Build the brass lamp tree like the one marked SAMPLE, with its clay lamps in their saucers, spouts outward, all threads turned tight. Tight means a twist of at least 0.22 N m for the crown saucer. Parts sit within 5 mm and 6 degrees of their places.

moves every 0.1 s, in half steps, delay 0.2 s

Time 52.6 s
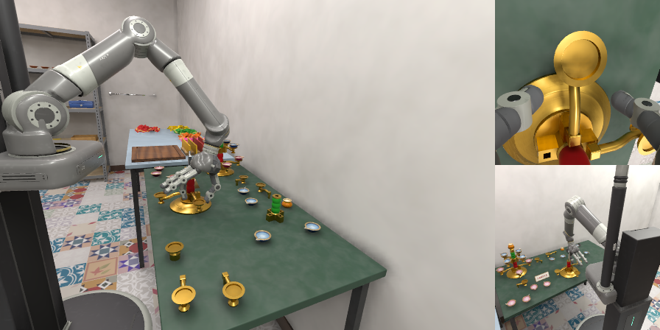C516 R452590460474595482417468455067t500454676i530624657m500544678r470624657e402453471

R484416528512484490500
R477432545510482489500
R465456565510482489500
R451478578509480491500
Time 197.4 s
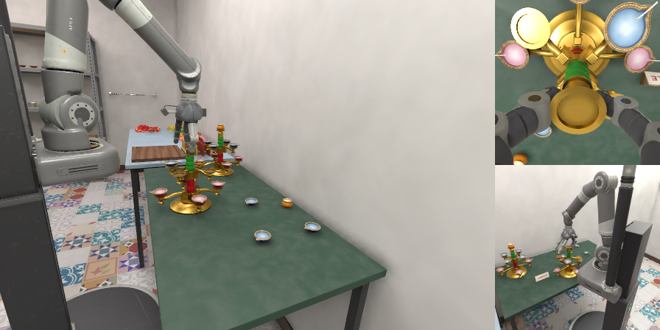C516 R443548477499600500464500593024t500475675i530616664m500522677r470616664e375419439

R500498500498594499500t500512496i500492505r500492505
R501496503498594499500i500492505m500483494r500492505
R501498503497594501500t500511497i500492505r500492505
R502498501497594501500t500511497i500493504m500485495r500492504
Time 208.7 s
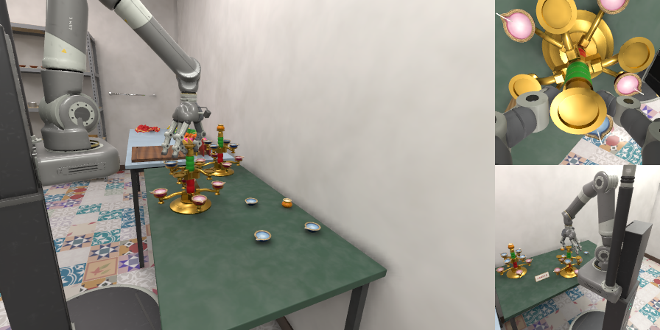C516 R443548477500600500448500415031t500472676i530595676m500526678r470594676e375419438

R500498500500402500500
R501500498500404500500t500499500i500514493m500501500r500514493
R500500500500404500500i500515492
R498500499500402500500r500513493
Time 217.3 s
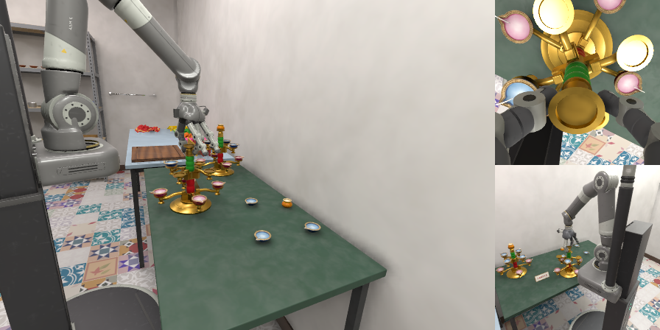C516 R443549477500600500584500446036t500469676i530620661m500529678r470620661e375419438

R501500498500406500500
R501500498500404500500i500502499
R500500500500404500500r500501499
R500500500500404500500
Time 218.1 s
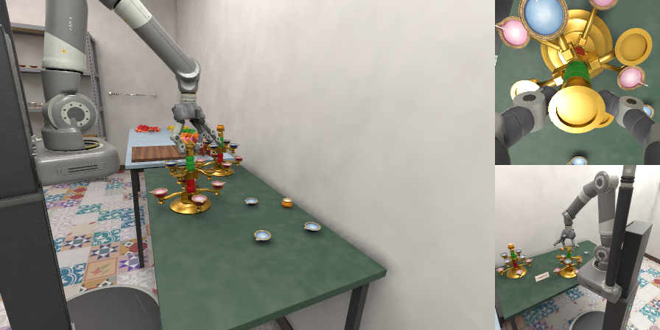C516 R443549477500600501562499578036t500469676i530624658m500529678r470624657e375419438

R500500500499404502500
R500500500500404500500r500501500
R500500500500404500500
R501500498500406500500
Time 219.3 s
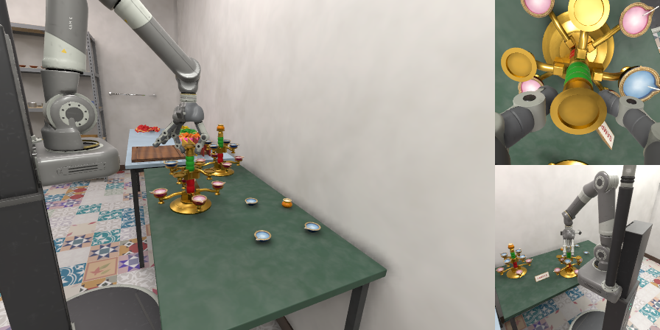C516 R443549477500600500401500511036t500469676i530624657m500529678r470625657e375419438

hold
Rt500503500m500497500
R500500500500504500500t500506500m500495500
R500500500500512500500
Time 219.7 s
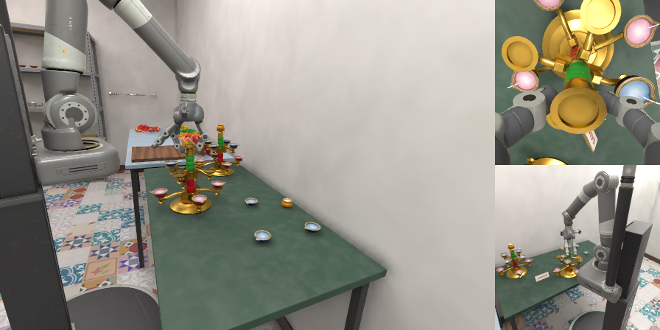C516 R443548477500600500400500499036t500469676i530624657m500529678r470625657e375419437

R500500500500522500500t500506500m500495500
R500500500500552500500t500505498m500494498r500499501
R500500500500580500500t500514495i500496503m500479492r500496504
R500500500500592500500t500522491i500493506m500467485r500493506
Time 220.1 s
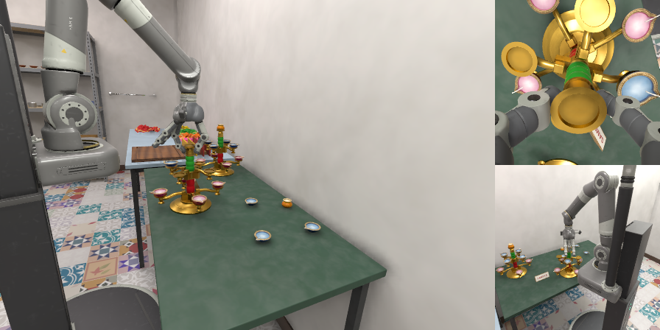C516 R443548477500600500401500513028t500473677i530624657m500525679r470625657e375419438

R500500500500594500500t500523491i500493506m500465484r500491507
R500498500500594500500i500492506m500465484r500490508
R499498502499594497500t500522491i500492506r500493505
R499498502499594497500i500492506r500496502
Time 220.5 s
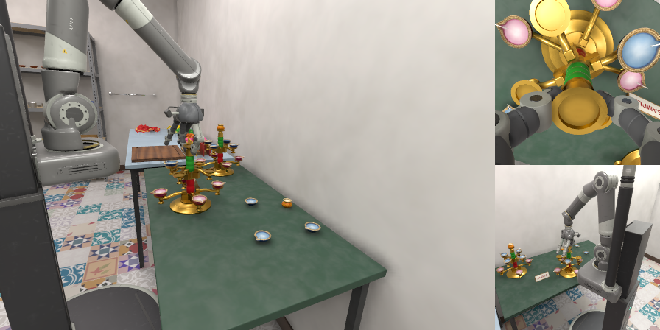C516 R443549477499600500432499574024t500476675i530618663m500523677r470615666e375419438

R499498502498594499500t500521491i500492505r500498501
R501498503498594499500i500492505m500466485r500496503
R501498503498594499500r500493504
R501498503498594499500i500493504r500494503
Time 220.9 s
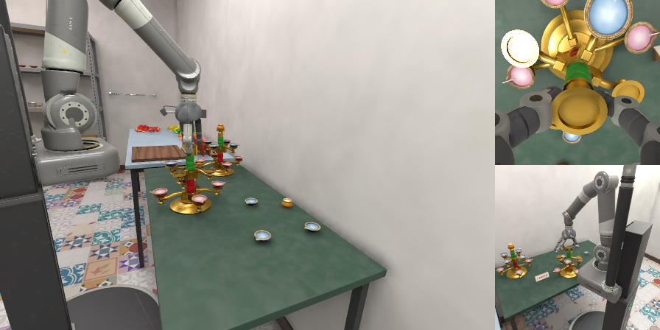C516 R442549477500600501498499600024t500476675i530608670m500523677r470609669e375419438

R501498503497594501500r500499500
R501498503497594501500r500497501
R502498501497594501500i500497501r500495502
R504498502497594501500
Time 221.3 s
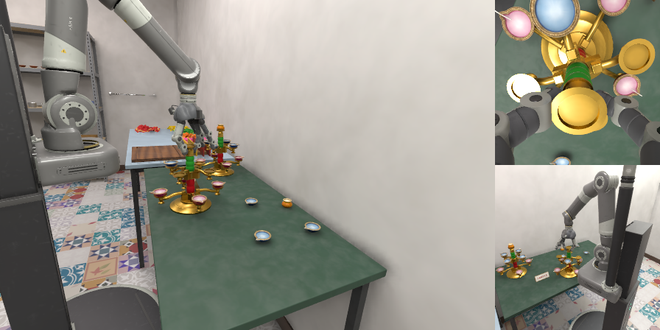C516 R442549477500600501565499576024t500476675i530601674m500523677r470603672e375419438

R504498502497594501500i500497501r500494503
R504498502499594502500i500496501m500467485
R504498502499594502500
R504498502499594502500
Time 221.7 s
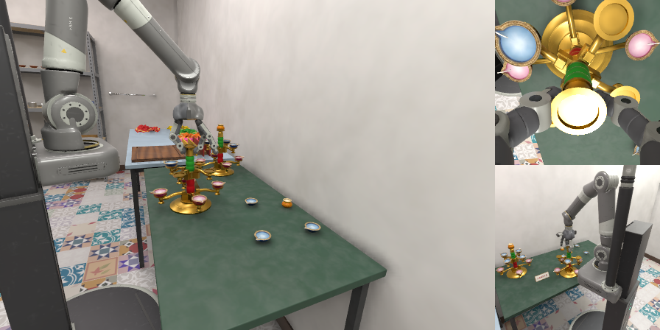C516 R442549477501600500599499515024t500475675i530598675m500523677r470597675e375419438

R504498500499592502500
R503498499501592503500
R503498499502594501500
R503498499502594501500
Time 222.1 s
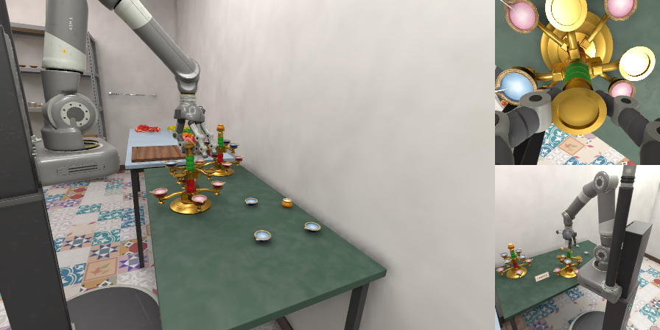C516 R442549477501600500584499446024t500476675i530594676m500523677r470595676e375419438

R503498499501594503500
R503498499501586503500
R503498499502576501500
R503498499502572501500
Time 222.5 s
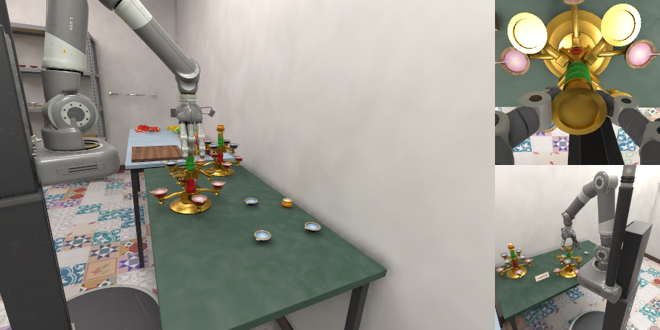C516 R442549477500600499529499404023t500476675i530594676m500523677r470595676e375419438

R503498499502572501500
R503498499503572499500
R501498498504572500500m500466484r500499500
R501498498504570500500
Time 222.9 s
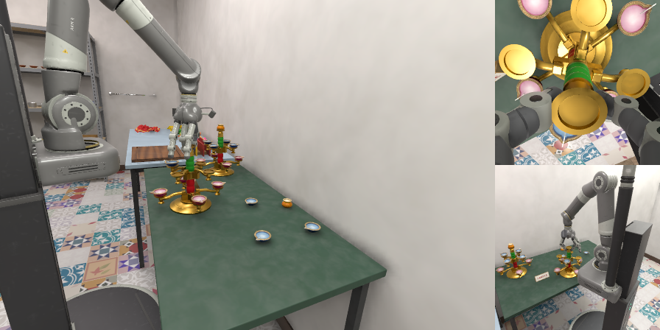C516 R442549477500600498474499403023t500476675i530594676m500523677r470595676e376419439

R504498497503568499500
R502496496503548499500
R502496496503520499500
hold
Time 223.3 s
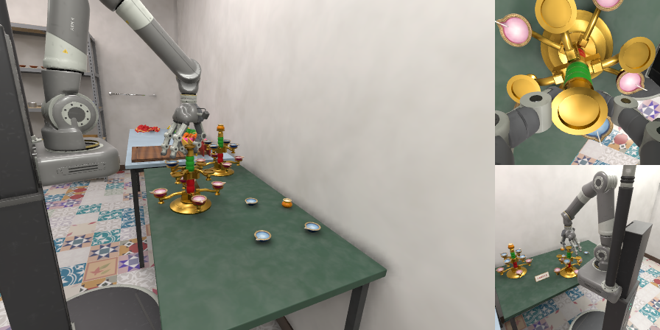C516 R442549477500600499431499428022t500476675i530594676m500522677r470594676e376419439

hold
R501500498500500500500
hold
hold
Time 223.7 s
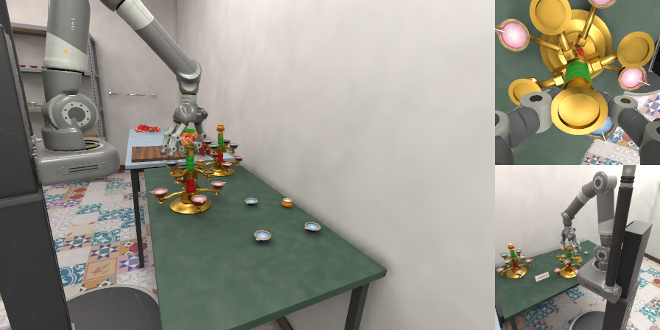C516 R442550477499600498428498430022t500476675i530594676m500522677r470594676e376419439

hold
R500500500500500500500
hold
hold
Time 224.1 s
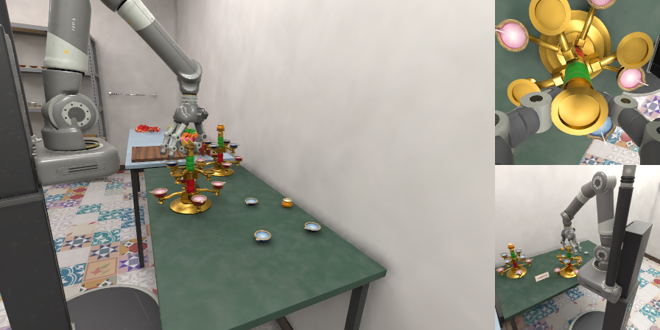C516 R442550477499600497429497430022t500477674i530594676m500522677r470594676e376419440

hold
Rt500517494m500472488
Rt500506498m500489497
Rt500499500m500501500
Rt500498500m500502500
Rt500497500m500503500
Rt500496500m500503500
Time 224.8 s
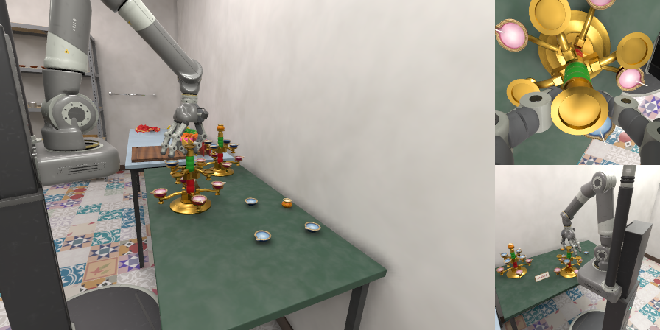C516 R442550477499600497429497429024t500476675i530594676m500523677r470594676e377419440

Rt500487500i500513494m500512500r500514493
Rt500484501i500517491m500513501r500517491
Rt500488501i500521488r500517490
Ri500518488r500516489
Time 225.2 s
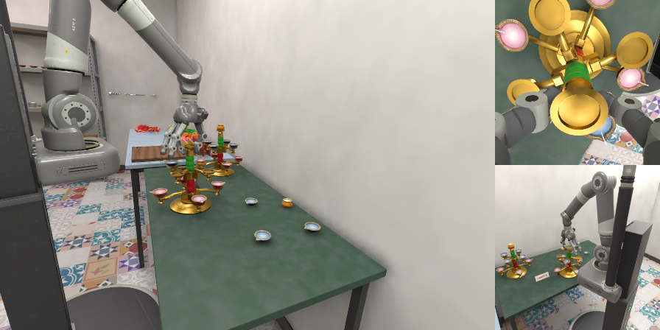C516 R442550477499600497429497430034t500471675i530597675m500528677r470596676e376419440

Ri500513490m500503500r500514490
Ri500508493r500511492
Rt500499500r500506495
Ri500505496
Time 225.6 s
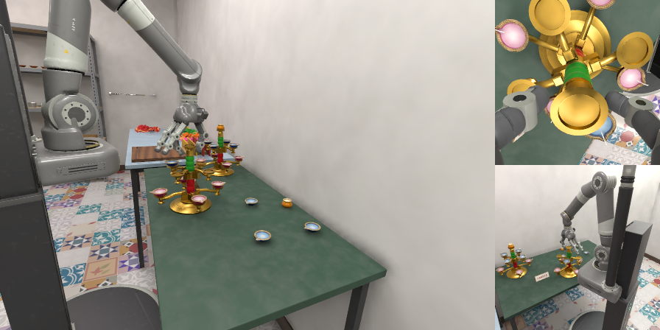C516 R442550477499600497429497430055t500459676i530621660m500538678r470618662e376419440

Rr500501499
Rr500503497
hold
R501496498t500496500m500503500
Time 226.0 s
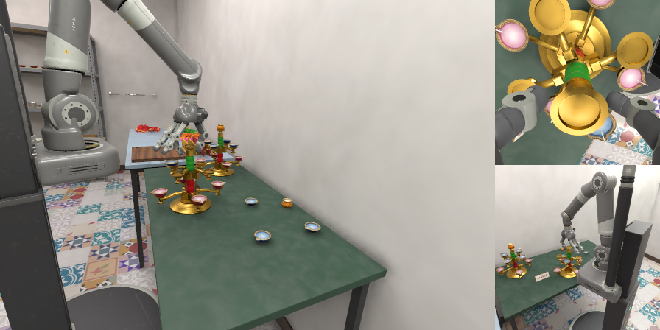C516 R442550477499600497429497430057t500459676i530621660m500540678r470622660e376419440

R500466496505504498500t500494500m500505500
R504438493506502496500t500495500i500502498r500504496
R524460474503492499500
R551508456501484503500
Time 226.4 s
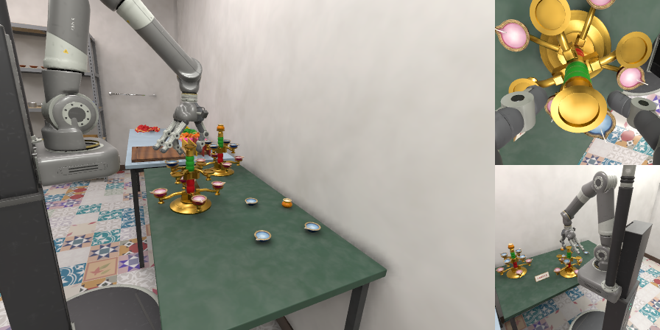C516 R443547477499600499428499431061t500457676i530623659m500542678r470622659e374419437

R575540440503474504500i500503497
R583546428504466502500i500503497
R585548424502460501500
R589550426501456503500
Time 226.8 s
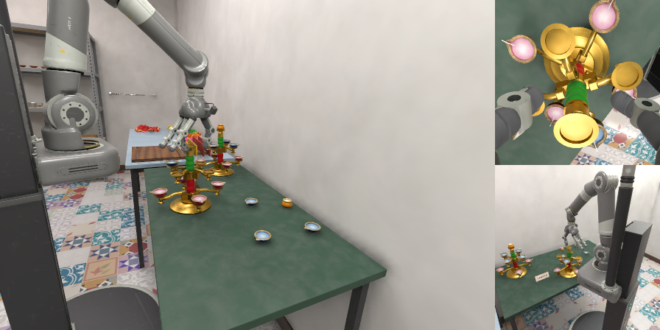C516 R453545468499600501437500423067t500454676i530623659m500544678r470622659e378419438

R590552429501454503500
R587554430502454501500
R583560432502454501500
R582564436501452503500
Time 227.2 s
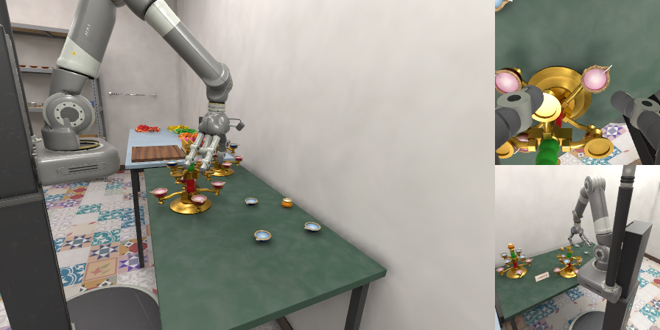C516 R471556452495600502465500406067t500454676i530622659m500544678r470622659e398425446

R582568436499452502500
R579570437499454502500
R576572438499456502500
R578574439499460502500e585574465
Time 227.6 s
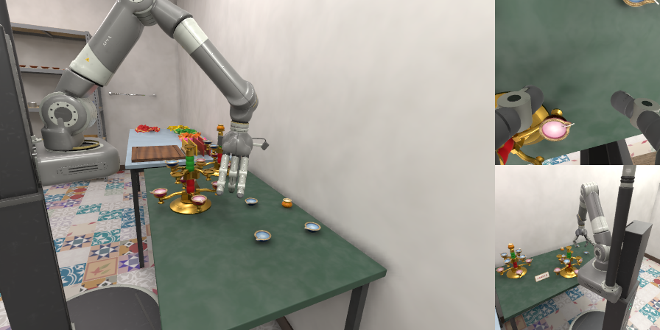C516 R490570438492600500500500400067t500454676i530622659m500544678r470622659e420437446

R574570443497466501500e574574464
R566560448497472501500
R551544461498478499500
R536530473498486499500
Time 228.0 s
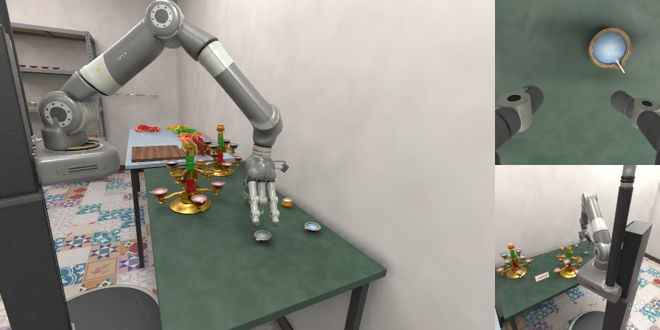C516 R506586424489599497530500405067t500454676i530622659m500544678r470622659e439453439

R520516488
hold
hold
hold
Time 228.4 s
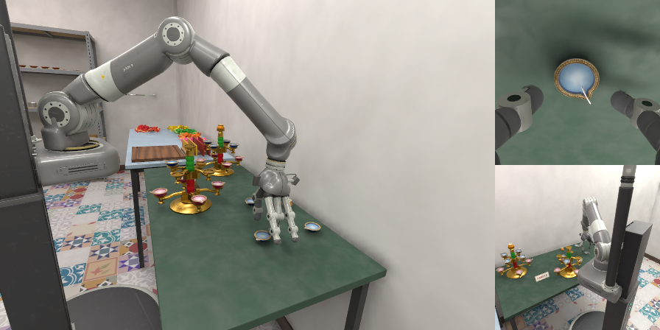C516 R514593418489599495541500409067t500454676i530622659m500544678r470622659e446463436

R499520502498498499500
R498540504496498500500
R498542504
R500532500
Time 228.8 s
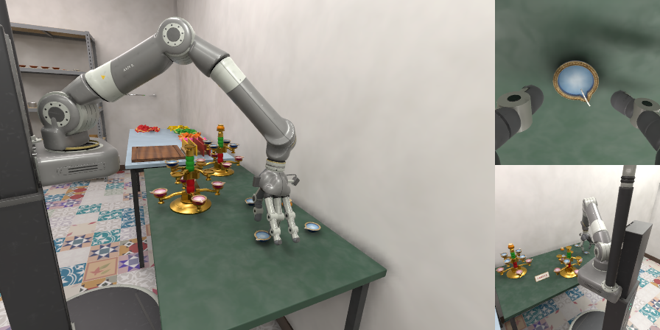C516 R514594418489599494541499409067t500454676i530622659m500544678r470622659e447463436

R497520496500500500500
R498512499
R500506500
hold
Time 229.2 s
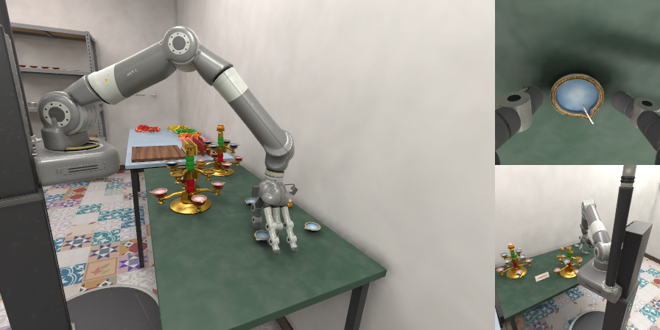C516 R514602418489599492542498409067t500454676i530622659m500544678r470622659e449468437

hold
hold
Rt500508500i500502498m500492500r500503498
Rt500501500m500498500
Rt500505499i500500499m500493499r500500499
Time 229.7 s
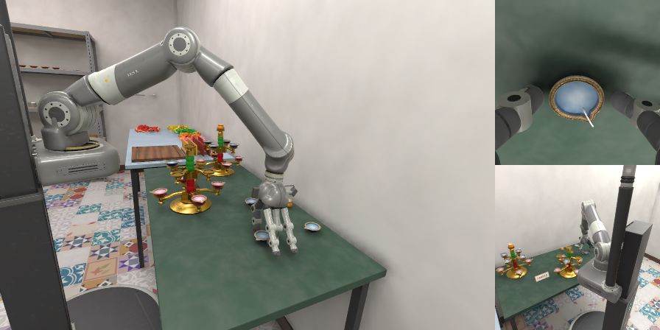C516 R514603418489599492542498409067t500454676i530622659m500544678r470622659e449468437

Rt500505500i500503497m500495500r500501499
Rt500505500
Rt500504500m500496500
Rt500501500m500499500
